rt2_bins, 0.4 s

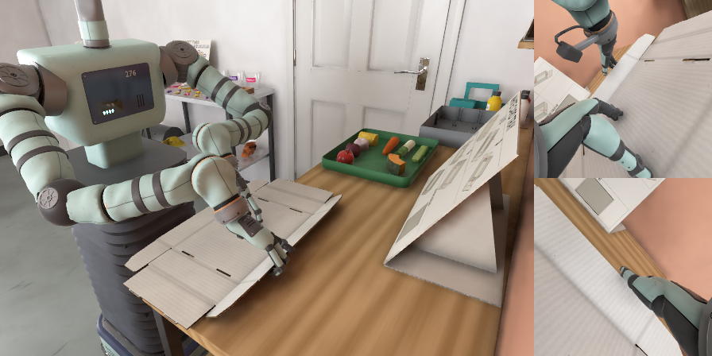R 630 -98 873, -1 0 -100, 100 1 -1, 0, tips 54 80 67, 19 65 87, 4 63 90. L 483 10 872, 4 0 -100, -99 16 -4, 81, tips 12 11 103, 18 -88 104, 3 -89 104. Base. Camera 951 -472 1315, -55 70 -45, 80 60 -4

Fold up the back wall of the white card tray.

0 98 128 142 128 128 128 255 127 129 128 128 127 128 128 126 127 128 128 128 128 128 128 0 129 128 128 128 128 128 128 128 128 128 128 128
